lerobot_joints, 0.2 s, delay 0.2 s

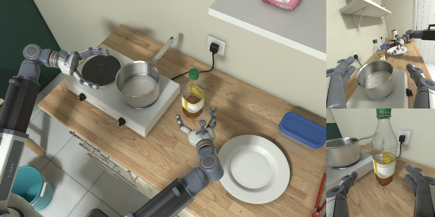R joints 18 96 146 66 -66 16, 753 -186 147, 68 65 -33, 69 -72 0, 109, tips 0 -62 148, 12 64 148, -12 64 148. L joints 23 105 165 80 -92 -2, 668 173 277, 40 -90 -17, -89 -35 -28, 116, tips 0 67 145, 12 -66 147, -12 -66 147. Torso joints 566. Camera 307 -434 1067, 38 34 -86, 57 -82 -7
{"right_j1.pos": 18.2, "right_j2.pos": 96.3, "right_j3.pos": 146.4, "right_j4.pos": 65.9, "right_j5.pos": -65.9, "right_j6.pos": 16.0, "right_grip.pos": 87, "right_thumb_x.pos": 0.0, "right_thumb_y.pos": -62.2, "right_thumb_z.pos": 147.8, "right_index_x.pos": 11.5, "right_index_y.pos": 64.1, "right_index_z.pos": 148.3, "right_middle_x.pos": -11.5, "right_middle_y.pos": 64.1, "right_middle_z.pos": 148.3, "left_j1.pos": 23.2, "left_j2.pos": 105.2, "left_j3.pos": 165.1, "left_j4.pos": 80.4, "left_j5.pos": -91.7, "left_j6.pos": -1.5, "left_grip.pos": 92, "left_thumb_x.pos": 0.0, "left_thumb_y.pos": 67.0, "left_thumb_z.pos": 145.4, "left_index_x.pos": 11.5, "left_index_y.pos": -66.1, "left_index_z.pos": 146.9, "left_middle_x.pos": -11.5, "left_middle_y.pos": -66.1, "left_middle_z.pos": 146.9, "t1.pos": 566.3}

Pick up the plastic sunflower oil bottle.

{"right_j1.pos": 17.7, "right_j2.pos": 94.3, "right_j3.pos": 160.9, "right_j4.pos": 68.5, "right_j5.pos": -63.9, "right_j6.pos": 14.0, "right_grip.pos": 93, "right_thumb_x.pos": 0.0, "right_thumb_y.pos": -67.8, "right_thumb_z.pos": 145.7, "right_index_x.pos": 11.5, "right_index_y.pos": 67.1, "right_index_z.pos": 146.3, "right_middle_x.pos": -11.5, "right_middle_y.pos": 67.1, "right_middle_z.pos": 146.3, "left_j1.pos": 21.3, "left_j2.pos": 106.9, "left_j3.pos": 167.8, "left_j4.pos": 77.0, "left_j5.pos": -91.1, "left_j6.pos": -11.3, "left_grip.pos": 83, "left_thumb_x.pos": 0.0, "left_thumb_y.pos": 62.0, "left_thumb_z.pos": 145.4, "left_index_x.pos": 11.5, "left_index_y.pos": -60.3, "left_index_z.pos": 146.8, "left_middle_x.pos": -11.5, "left_middle_y.pos": -60.3, "left_middle_z.pos": 146.8, "t1.pos": 566.3}
